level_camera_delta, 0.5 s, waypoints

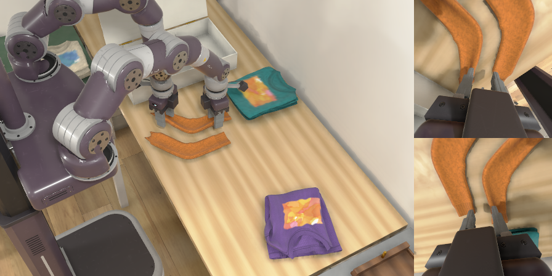R 25 1260 1099, -1 100 -1, -41 1 91, 39. L -138 1259 1105, 0 100 0, -49 0 -87, 42. Base. Camera 1313, 0 78 63, 100 0 0

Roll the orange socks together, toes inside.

R504510538500500500503 L504511537500500500503 B500500500
